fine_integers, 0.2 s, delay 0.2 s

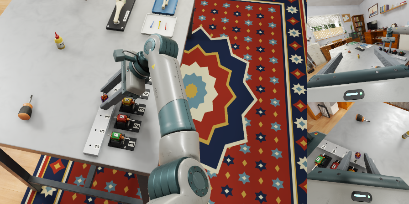R 733 -108 840, -15 65 -75, 97 23 0, 50. L 611 313 1058, 82 -57 -7, -57 -82 -8, 128. Camera 268 -357 1585, 53 11 -84, 16 -99 -3
73339,-10777,83951,-15523,-19708,-5939,4993,61148,31290,105804,19510,-6992,18645,12800

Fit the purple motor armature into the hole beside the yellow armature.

73609,-12079,85722,-15546,-19722,-5922,4993,61107,31300,105823,19501,-7002,18664,12800
